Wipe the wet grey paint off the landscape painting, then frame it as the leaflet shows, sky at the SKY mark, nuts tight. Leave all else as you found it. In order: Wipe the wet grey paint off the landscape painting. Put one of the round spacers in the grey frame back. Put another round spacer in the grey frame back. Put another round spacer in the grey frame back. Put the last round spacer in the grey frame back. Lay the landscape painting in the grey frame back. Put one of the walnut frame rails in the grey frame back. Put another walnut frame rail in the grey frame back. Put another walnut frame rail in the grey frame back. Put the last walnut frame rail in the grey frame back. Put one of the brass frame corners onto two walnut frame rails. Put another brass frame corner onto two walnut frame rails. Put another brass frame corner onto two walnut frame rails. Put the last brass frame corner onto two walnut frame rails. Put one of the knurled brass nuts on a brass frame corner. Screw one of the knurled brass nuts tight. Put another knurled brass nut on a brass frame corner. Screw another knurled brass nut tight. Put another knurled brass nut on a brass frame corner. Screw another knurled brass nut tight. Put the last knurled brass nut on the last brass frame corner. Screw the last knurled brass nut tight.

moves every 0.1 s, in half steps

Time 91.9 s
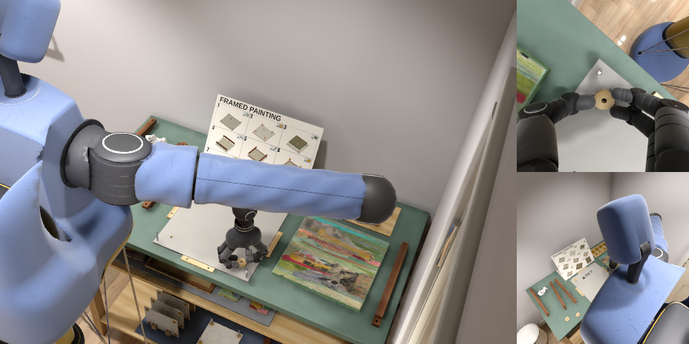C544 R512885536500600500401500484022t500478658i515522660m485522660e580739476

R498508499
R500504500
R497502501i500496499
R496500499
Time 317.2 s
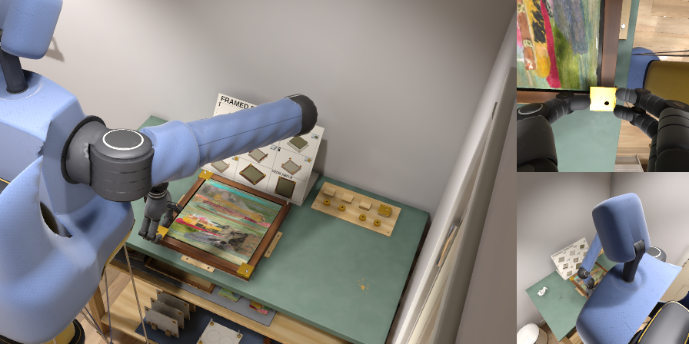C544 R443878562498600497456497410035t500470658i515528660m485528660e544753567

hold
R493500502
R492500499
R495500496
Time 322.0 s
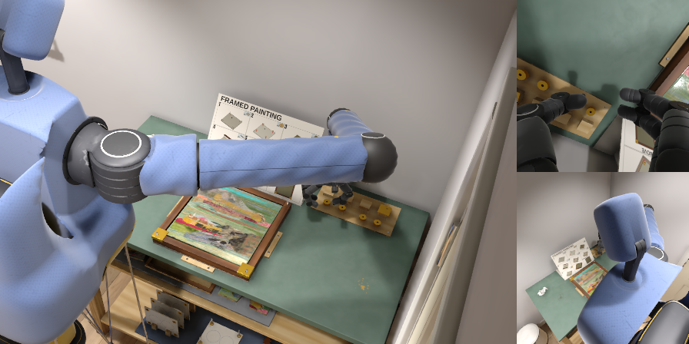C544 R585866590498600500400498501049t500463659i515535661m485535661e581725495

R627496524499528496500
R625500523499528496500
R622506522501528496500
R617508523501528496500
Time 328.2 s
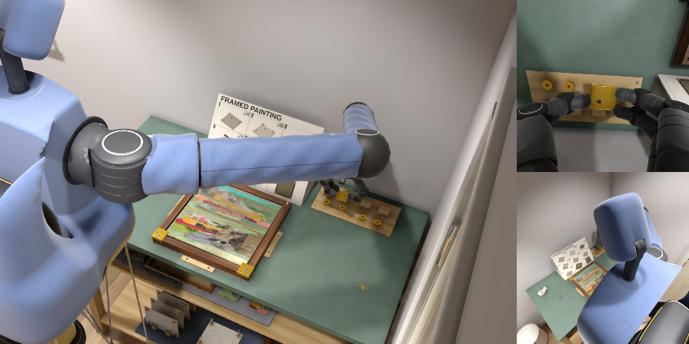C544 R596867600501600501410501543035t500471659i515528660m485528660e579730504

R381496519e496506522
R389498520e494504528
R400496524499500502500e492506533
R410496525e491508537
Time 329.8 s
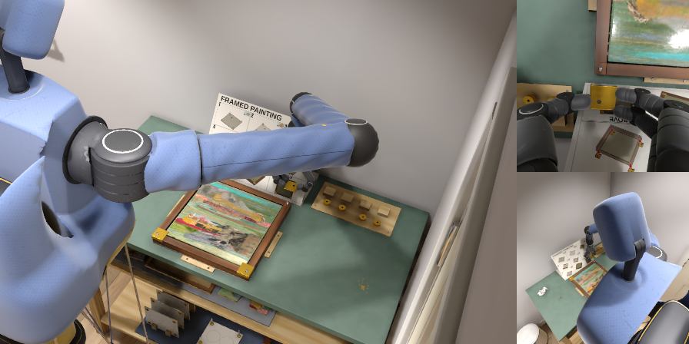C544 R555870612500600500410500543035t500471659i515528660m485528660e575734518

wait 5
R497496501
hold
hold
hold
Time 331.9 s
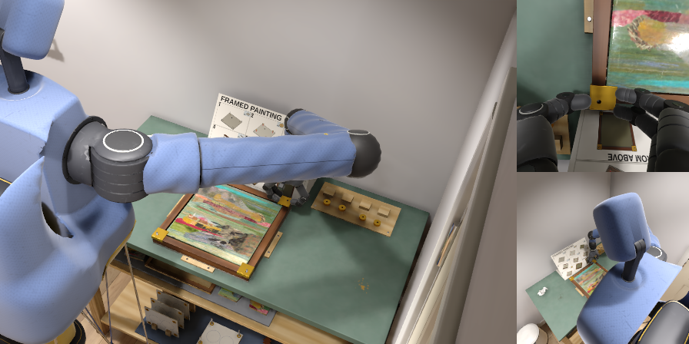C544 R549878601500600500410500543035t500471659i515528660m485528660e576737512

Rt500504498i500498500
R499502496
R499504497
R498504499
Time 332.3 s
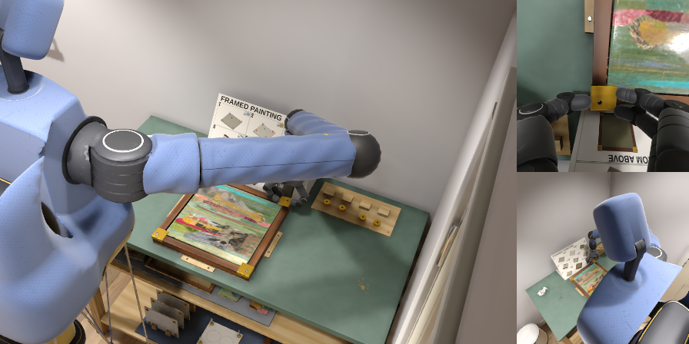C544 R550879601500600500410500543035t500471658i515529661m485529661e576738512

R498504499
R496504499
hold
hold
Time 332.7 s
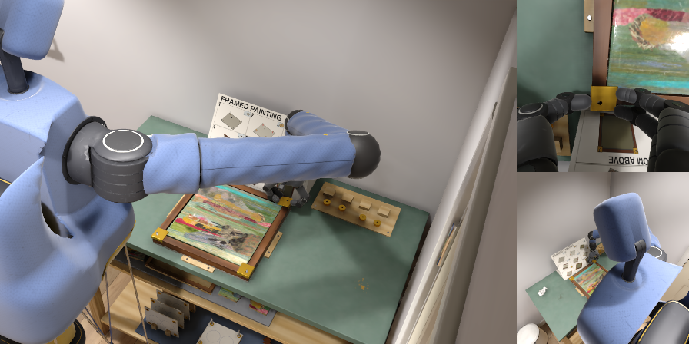C544 R550879601500600500410500543035t500471658i515529661m485529661e576738512

hold
R497496497
R498490495
R498488495
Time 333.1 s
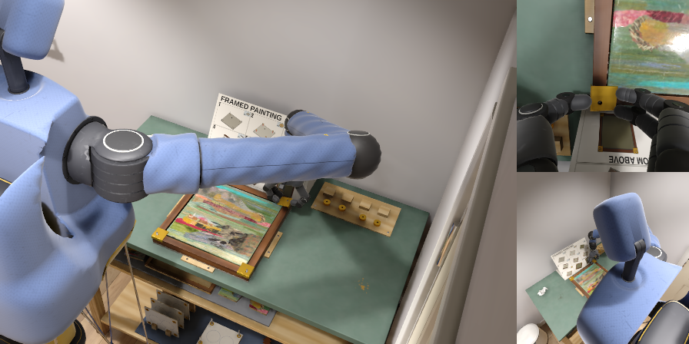C544 R550878601500600500410500543035t500471658i515529661m485529661e576738511

R497488497
R497492497
hold
R498498499
R496500501t500503499i500496498m500495497
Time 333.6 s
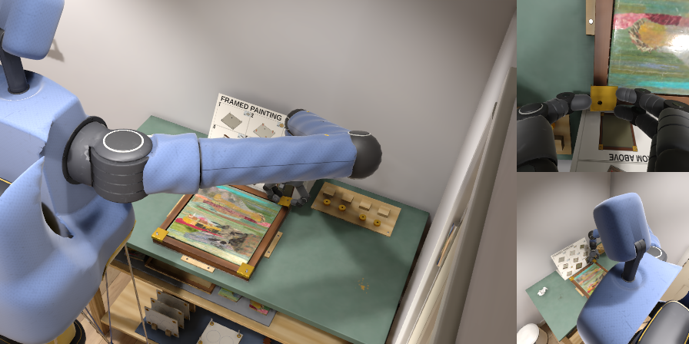C544 R550878601500600500410500543035t500471658i515529661m485529661e577737511

R496500499
R497498497
R499498497
R501498498
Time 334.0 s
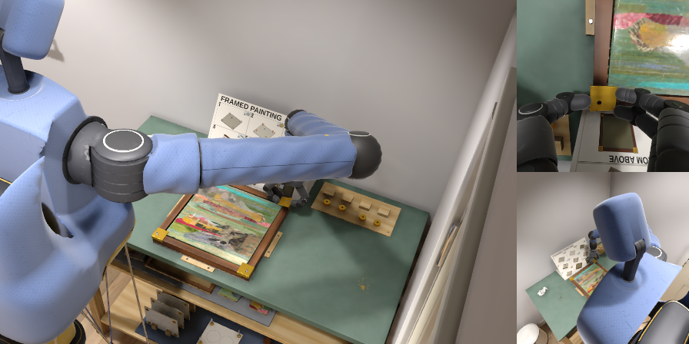C544 R550878600500600500410500543035t500470659i515528661m485528660e577738511

R499498502
R497498503
R493498502
R494498498
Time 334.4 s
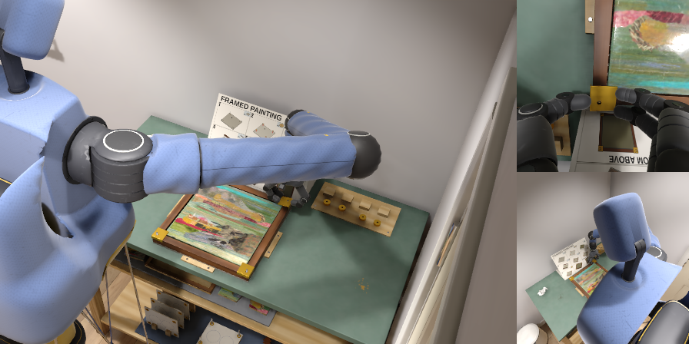C544 R550879601500600500410500543035t500470659i515528661m485528660e576738511

R495498496
R498498495
R499498496
R501500498
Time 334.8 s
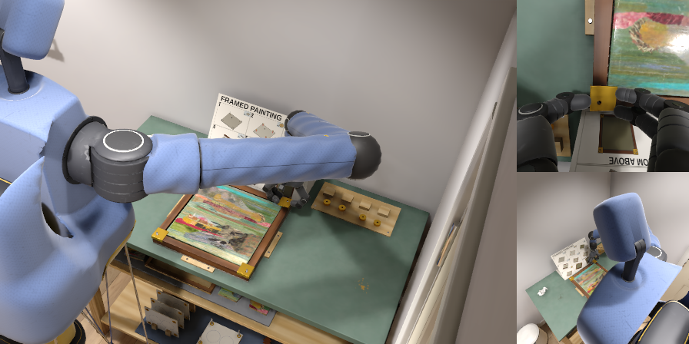C544 R549879600500600500410500543035t500470659i515528661m485528660e576738511

R500502500
R497502501
hold
hold
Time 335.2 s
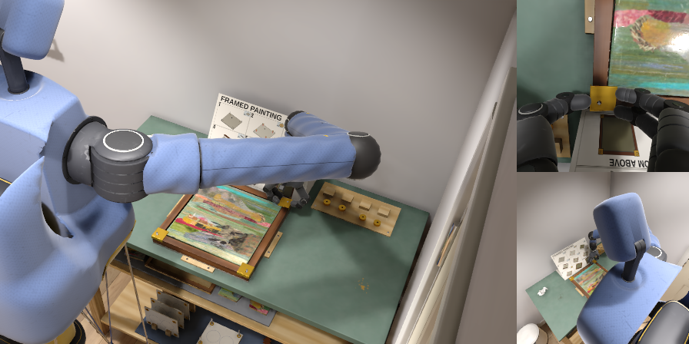C544 R550880601500600500410500543035t500470658i515528661m485528660e576738511

hold
R496490499
R498486499
R497486501
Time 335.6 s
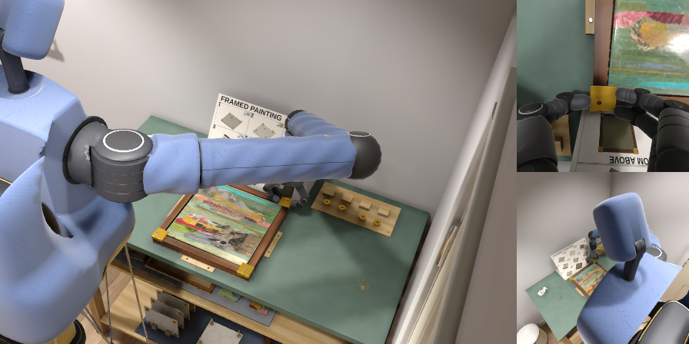C544 R550878601500600500410500543035t500470659i515528661m485528660e576738511

R497488501
hold
hold
R496500501m500496499
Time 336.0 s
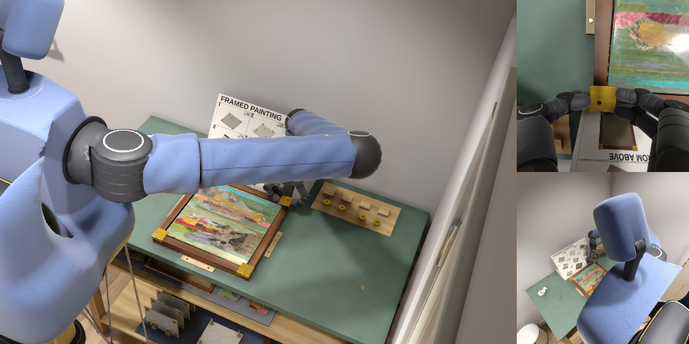C544 R550878601500600500410500543035t500470658i515528661m485528660e577738511

hold
R494498498
R498498495
R499498496
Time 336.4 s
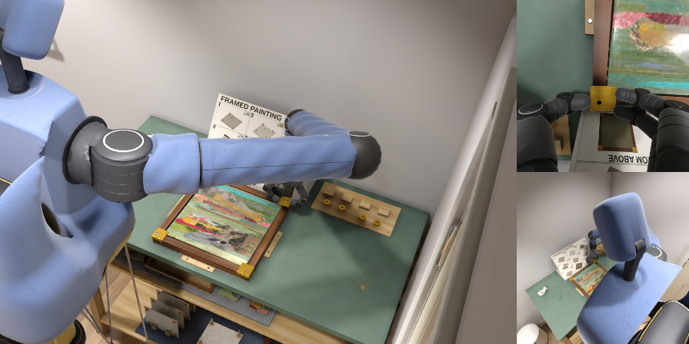C544 R550878600500600500410500543035t500470659i515528661m485528660e576738511

R503498499
R501498504
R496498505
R492498504
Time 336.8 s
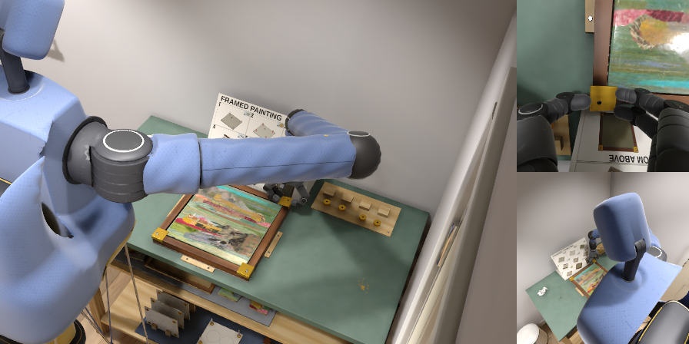C544 R550879601500600500410500543035t500470659i515528661m485528660e576738511

R492498499e499496510
R494498494e499500502
R499498491e501500498
R502498494e500502500
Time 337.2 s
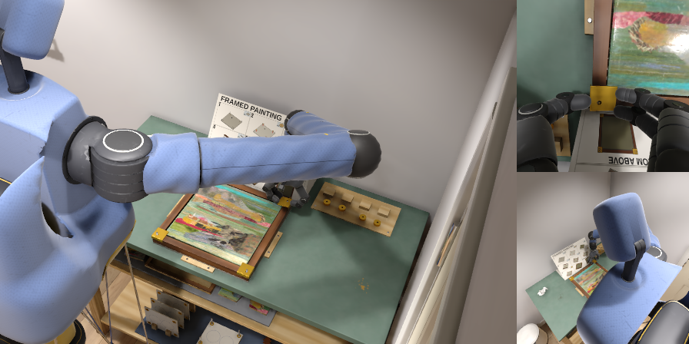C544 R549879600500600500410500543035t500471658i515528661m485528660e576737512

R503500499e499504504
R499500502e498506506
Re498506506
R496500501
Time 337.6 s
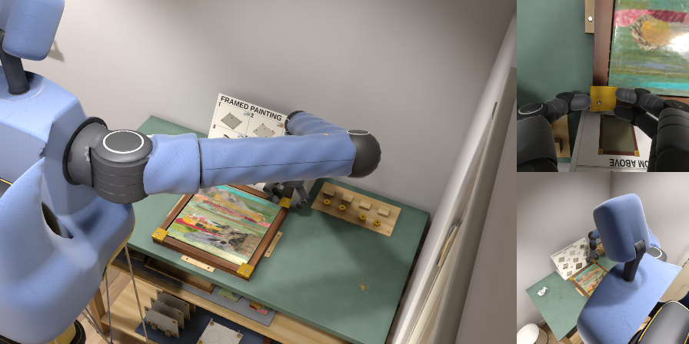C544 R550880601500600500410500543035t500471658i515528661m485528660e576738512

hold
hold
hold
R498500499
R498504499t500502499i500498499m500497499
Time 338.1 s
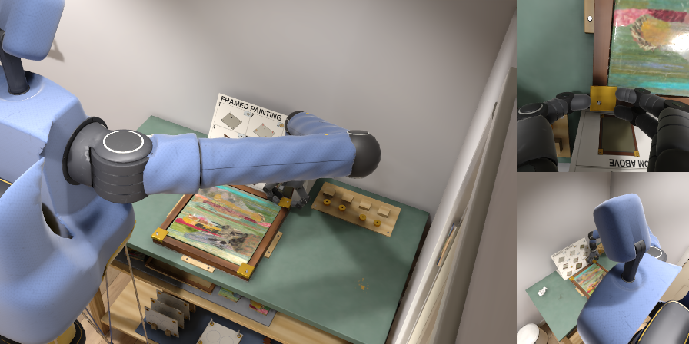C544 R550880601500600500410500543035t500471658i515528661m485528660e576738512

Rt500501500i500499500m500499500
R496500501t500499500i500501500m500501500
Rt500498500i500502500m500502500
Rt500495500i500506500m500506500
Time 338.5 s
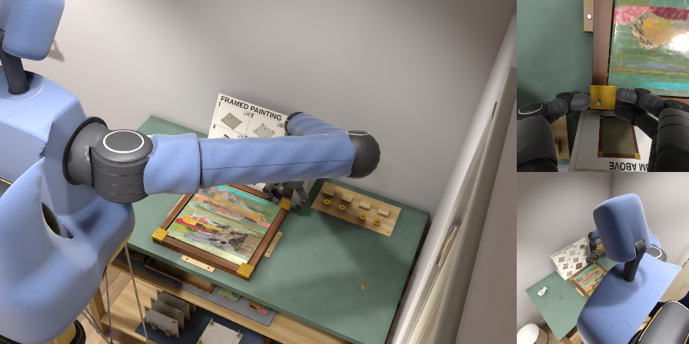C544 R550881601500600500410500543036t500470658i515529661m485529660e576738512

Rt500493501i500507500m500506501
Rt500495501i500505500
hold
R499492497
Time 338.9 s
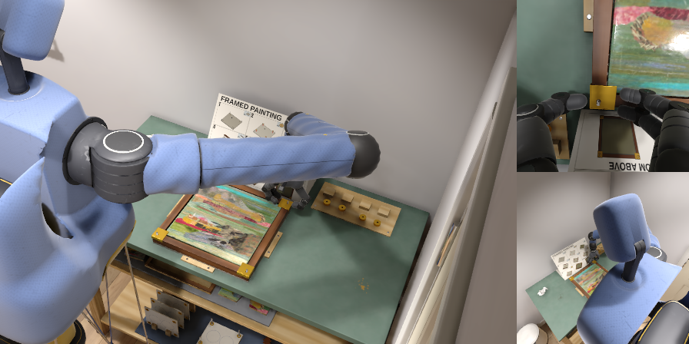C544 R550881601500600500410500543048t500464659i515535661m485534661e576738512

R501476498
R507456498501498498500t500504499i500496499m500496499
R525446496500490500500t500505499i500495499
R543446492498484499500m500496499
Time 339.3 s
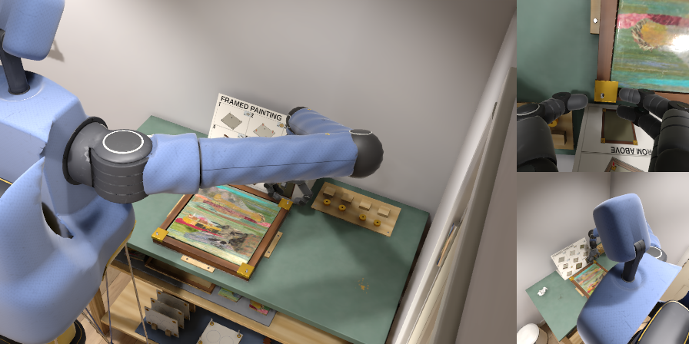C544 R552874601500600501409500541043t500466659i515533660m485532660e577735509

R560456492498478499500t500504500i500496500m500496500
R567468490500474500500t500503499i500499499m500499499
R558482491500478500500t500501500i500498500m500498500e504484489
R543490494500482500500t500501500
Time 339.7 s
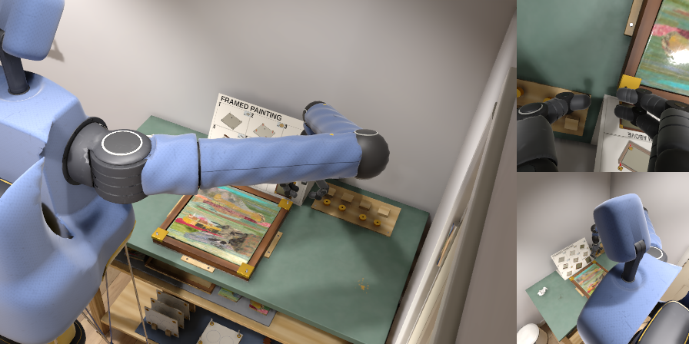C544 R565868599500600500403500525037t500470658i515529660m485529660e579730504

R544494496500482500500t500502500i500498500m500498500
R551496493498480499500t500500499i500499500m500499500
R549496492501482498500t500499500
R541496493501484498500
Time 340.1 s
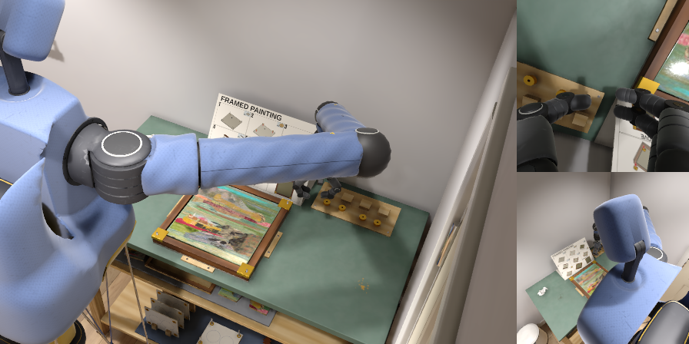C544 R576867598500600500401500512035t500471658i515528660m485528660e579729503

R541496491501484498500
R544494495500484500500
R544496495500484500500
R538496494500484500500e499498508
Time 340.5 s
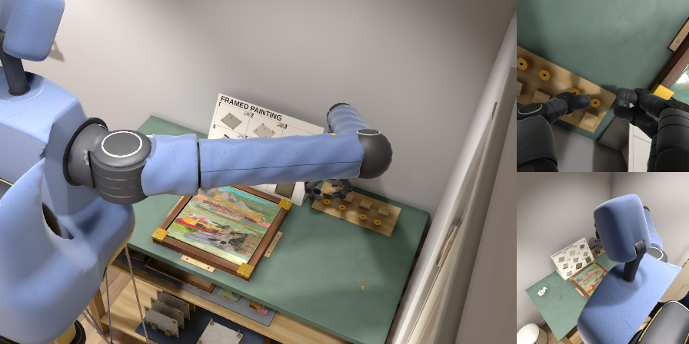C544 R585867597500600500400500500036t500470658i515528660m485528660e579728502

R532498494501486498500e499498508
R527496495501490498500e499498508
R532496494501488498500
R543496494500484500500
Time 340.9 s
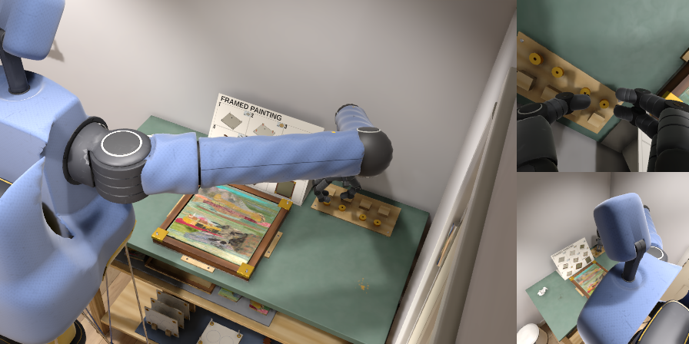C544 R592867596500600500400500491036t500470658i515528660m485528660e579727502

R545496493500484500500
R538496494501486498500
R529496496501488498500
R529498496501488498500
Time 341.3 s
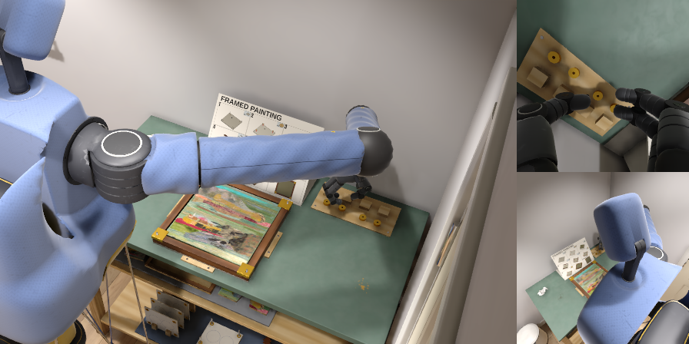C544 R601867595500600500402500481036t500470658i515528660m485528660e579727502

R538504494500484500500
R551512493500480500500
R554520492500480500500
R549526492501482498500
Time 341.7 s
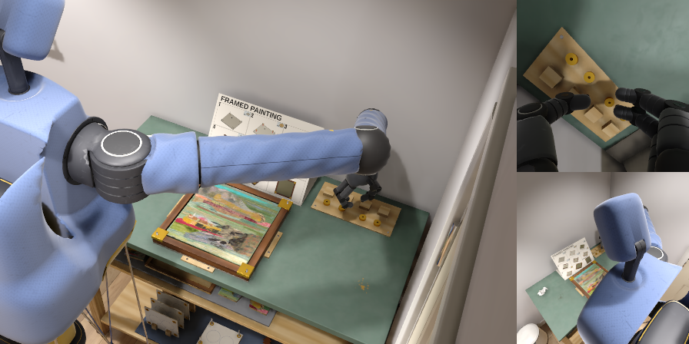C544 R611870594499600500405499467036t500470658i515528660m485528660e579728505

R538526494501486498500e492516533
R525524496501490498500
R514520496501494498500
R506520496501496498500
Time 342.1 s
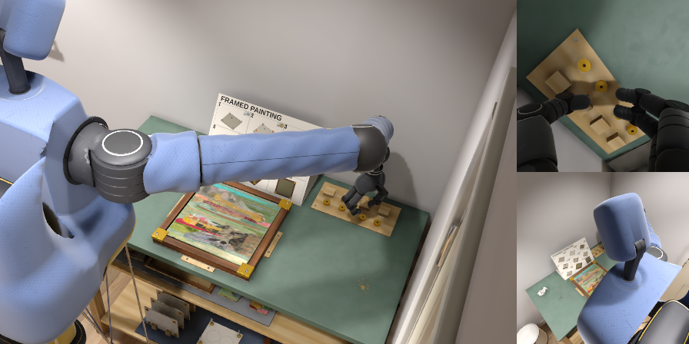C544 R618876594500600500408500460036t500470658i515528660m485528660e578730509

R499512497
hold
hold
hold
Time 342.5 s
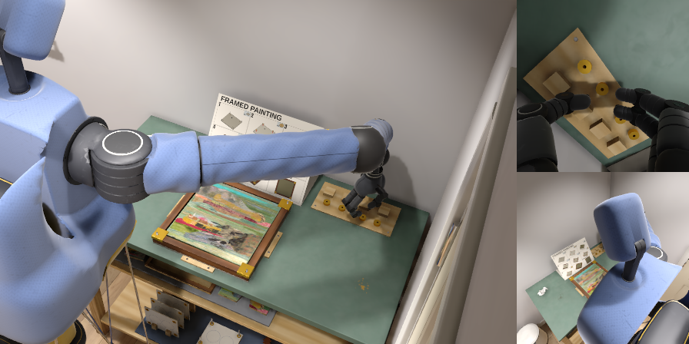C544 R618878593500600500409500459036t500470658i515528660m485528660e577732510

hold
R501514496
R505532493
R505538493
R504532495
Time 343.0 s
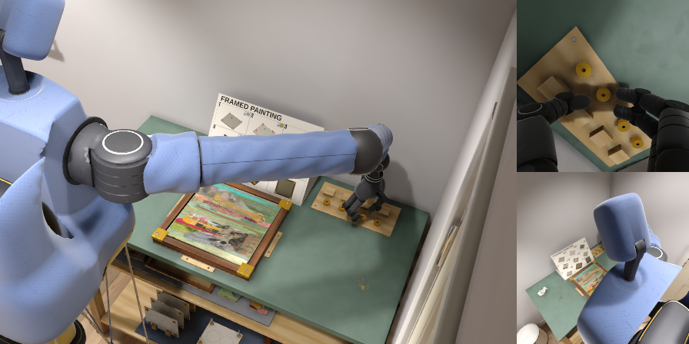C544 R619884593500600500409500459036t500470658i515528660m485528660e577735512

R501526496
R496520499
R494512498
Rt500504501i500496500m500496500
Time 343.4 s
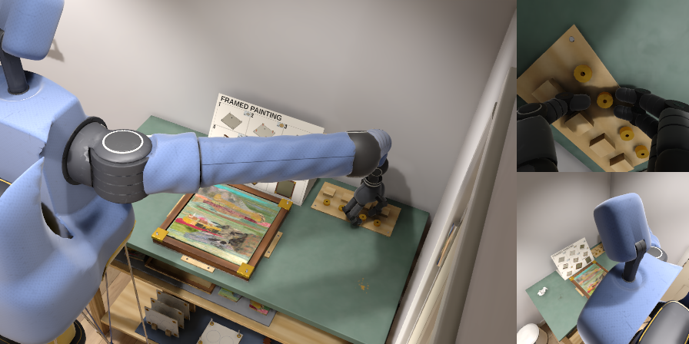C544 R620888593502600501409502459036t500469658i515528660m485528660e576738512

Rt500512501i500488500m500488500
hold
Rt500510500i500489500m500489500
Rt500496500i500496500m500500501
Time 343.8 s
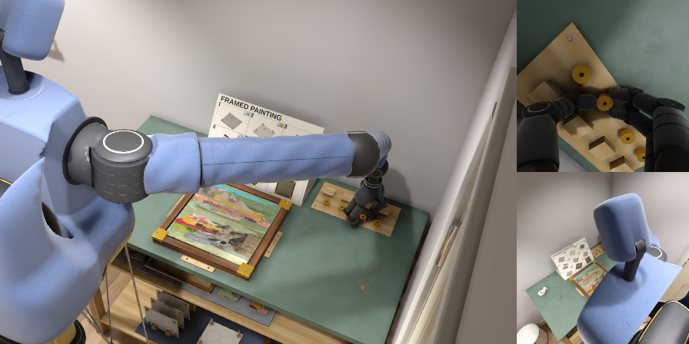C544 R620889593501600501409501459015t500480659i515517660m485518660e576738513

Ri500501500m500500499
Rt500498499i500500499m500499499
Rt500501498
Rt500503499i500497499m500496499
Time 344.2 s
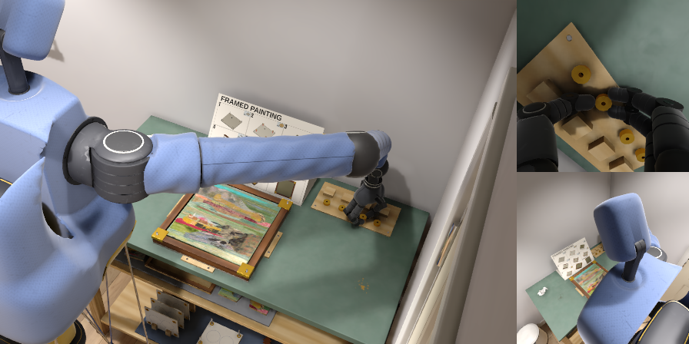C544 R620889592500600500409500459017t500477658i515517659m485518659e576738513

Rt500503499
hold
Rt500502500i500499500m500498500
hold
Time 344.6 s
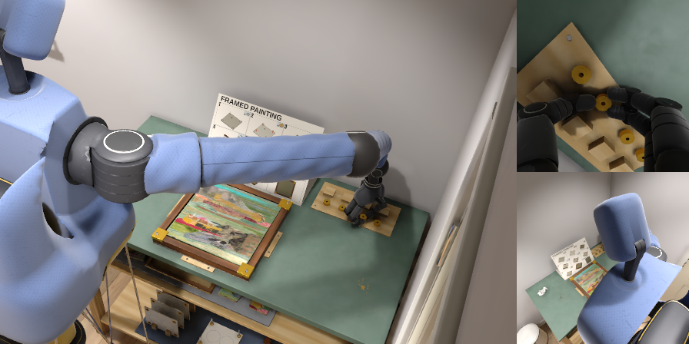C544 R620889592500600500409500459015t500478658i515515659m485516659e576738513

R496492499
R494480498
R493464495500498500500
R486452491500492500500i500498500m500497499
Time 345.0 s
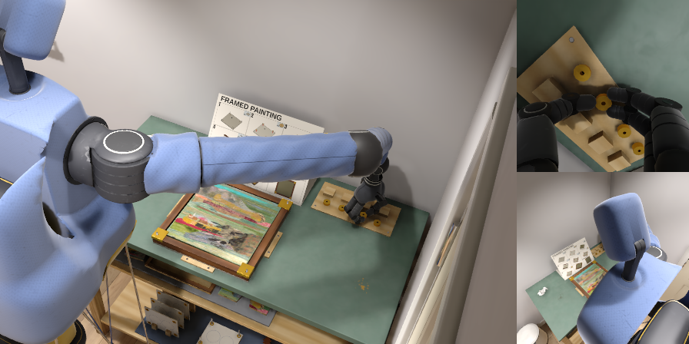C544 R619885592500600500409500458015t500478658i515515659m485517660e577736511

R476450483500484500500
R456446468500468500500
R436442452498454499500
R420444440497442501500t500503499i500498499m500497499e512466424
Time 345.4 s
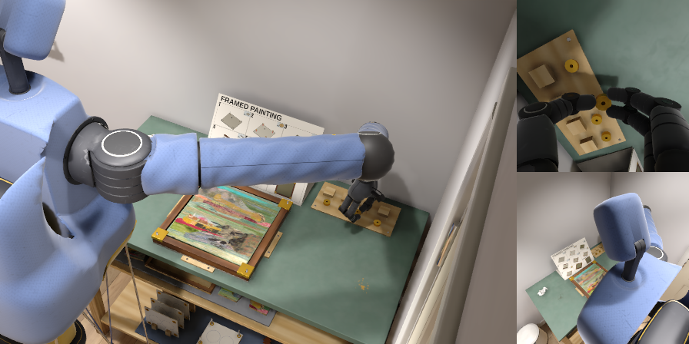C544 R609874585501600500423501436015t500478658i515515660m485516660e580727499

R412450437499436502500e512478419
R421468442499440502500m500496499e506482434
R436482454499452502500t500503499e505492457
R452492468497466503500t500504499i500497499
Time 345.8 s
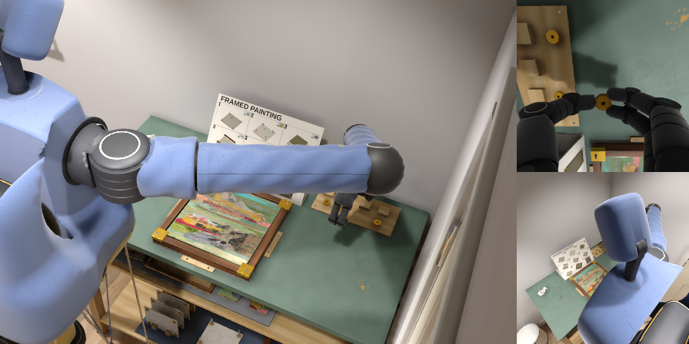C544 R596868574501600501451501413014t500479658i515515660m485516660e582722484

R464496475497474501500m500496498e500512477
R456496469499468502500e500516464
R441498456499458502500t500502499i500498499
R431496448499450502500t500503499
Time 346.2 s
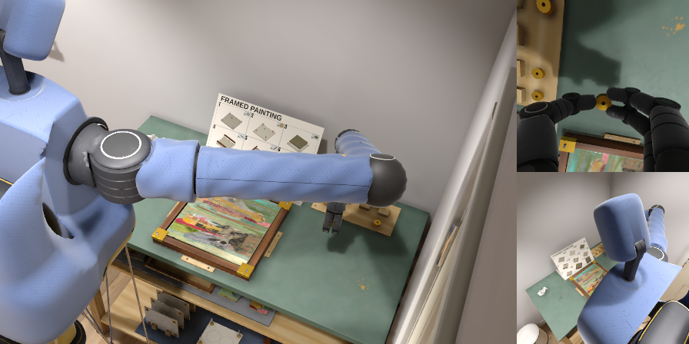C544 R585868566501600500478500402014t500479658i515514660m485516660e582724476

R431494448500450500500
R446498462500462500500t500504498
R461498473499472502500
R460498475499472502500e497512478
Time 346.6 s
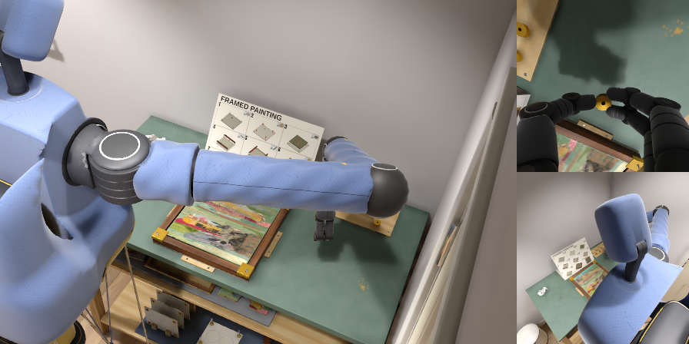C544 R575868558501600500505500400014t500479658i515514660m485516660e582724468

R451498465499464502500t500503499e496516463
R436498452499454502500
R428496445500448500500
R438496454500456500500t500504498
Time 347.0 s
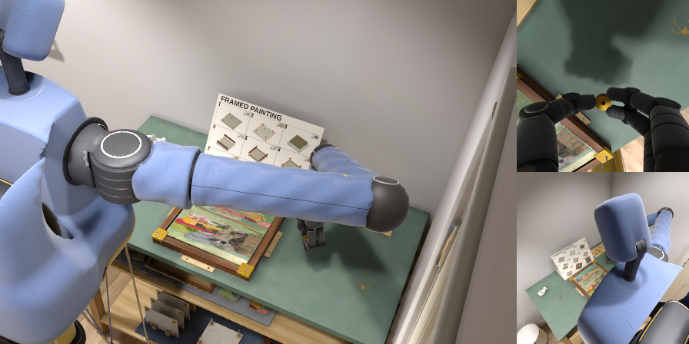C544 R562868548501600500538500407014t500479658i515514660m485516660e581726459

R453496466499468502500
R461496473499472502500
R459498471500470500500t500503499
R446498462500460500500
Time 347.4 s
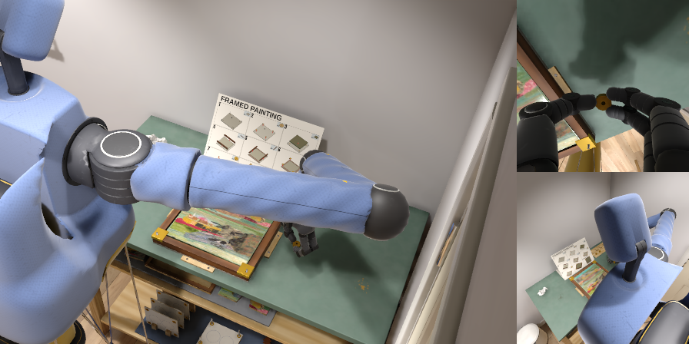C544 R554869542501600500558500418014t500479658i515514660m485516660e580726454

R434496453499452502500e495498473
R438496454499456502500
R451496465500466500500t500504498
R464498475500476500500
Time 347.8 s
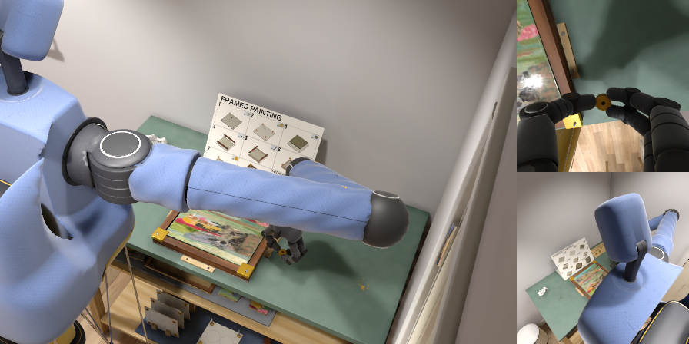C544 R543868534501600500579500439014t500479658i515514660m485516660e579726449

R473498482499482502500
R468498478499478502500t500503499e494514476
R456498468500468500500e491516471
R440498453500456500500e492508469
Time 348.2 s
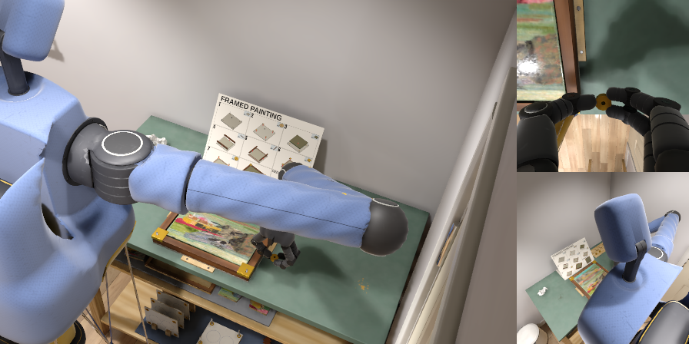C544 R536869528500600500589500455014t500479658i515514660m485516660e579728446

R428496447500448500500
R427498449500448500500
R434500453500452500500t500504498
R446500462499460502500
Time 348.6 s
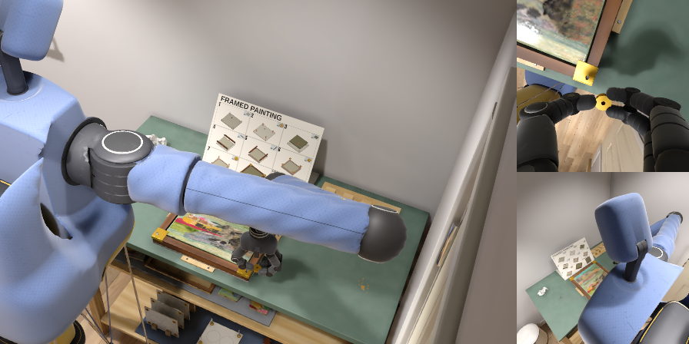C544 R522869517501600500600499490014t500479658i515514660m485516660e578729442

R454500467499466502500
R464502475499476502500m500495498
R473506482500482500500
R482510490500490500500t500503499m500496498
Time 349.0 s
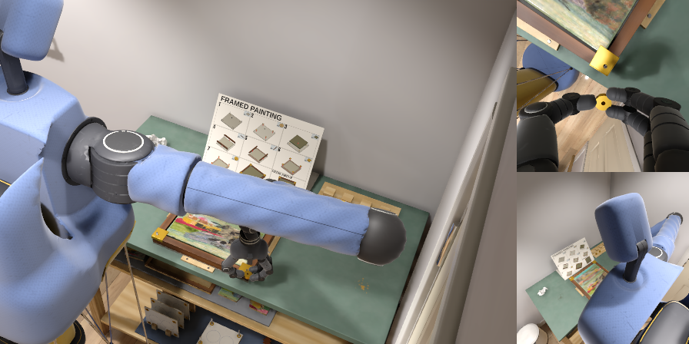C544 R516870513500600500600500507013t500479658i515514660m485515660e577731441

R489514494
R495510496500498500500i500499500
hold
hold
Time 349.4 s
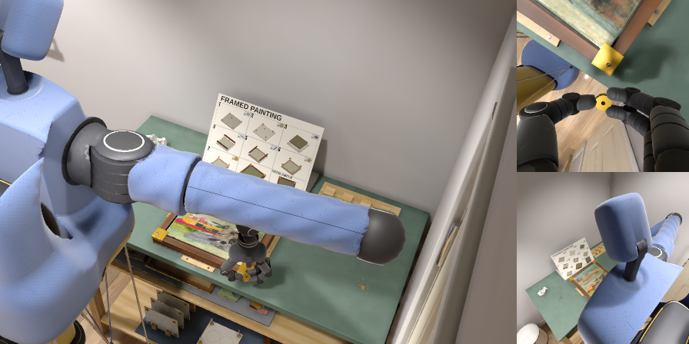C544 R515872512500600500600500509014t500479659i515515660m485515660e577732442

hold
R497496501
hold
hold
hold
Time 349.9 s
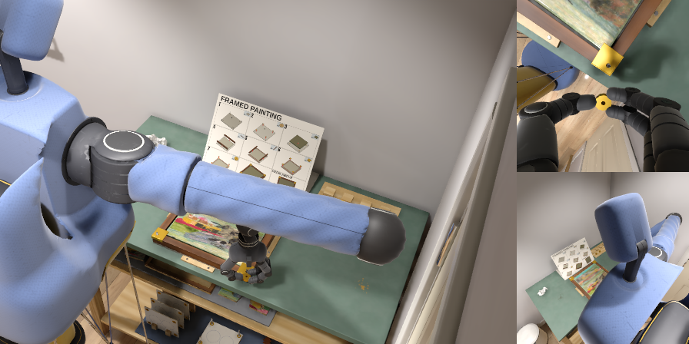C544 R515872512500600500600500508014t500479659i515515660m485515660e577731442

R498502518
R500508536
R500512549
R500512547
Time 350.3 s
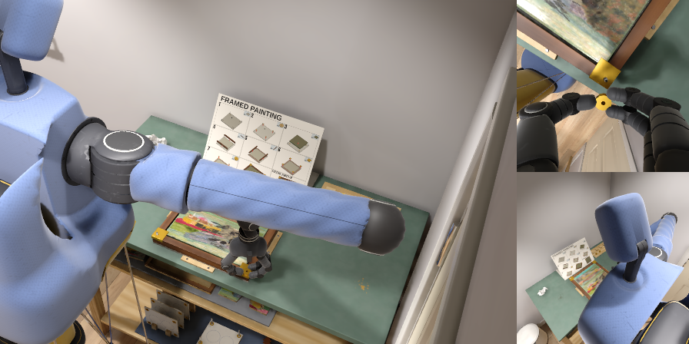C544 R516874519500600500600500508014t500479659i515515660m485515660e579733450

R501510539
R499508527
R497510516
R497514508
